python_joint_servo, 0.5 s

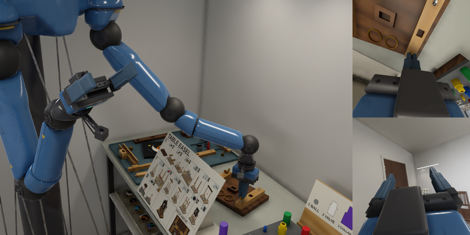R joints 8 10 144 -1 -28 0, 528 -279 731, 80 -11 59, -14 -99 0, 94. L joints 21 38 39 0 -76 65, 593 414 82, 0 0 -100, 100 -7 0, 3. Torso joints 797. Base. Camera 983 -799 943, -47 79 -40, 85 52 3
right.servo_j([0.138, 0.175, 2.513, -0.009, -0.487, 0.003])
right.gripper.move(0.094)
left.servo_j([0.369, 0.657, 0.674, 0.000, -1.334, 1.128])
left.gripper.move(0.003)
torso.move(0.797)
base.move(0.000, 0.000, 0.000)

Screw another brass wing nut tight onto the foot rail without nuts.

right.servo_j([0.140, 0.174, 2.518, -0.005, -0.489, 0.002])
left.servo_j([0.369, 0.658, 0.671, 0.000, -1.330, 1.129])
left.gripper.move(0.001)
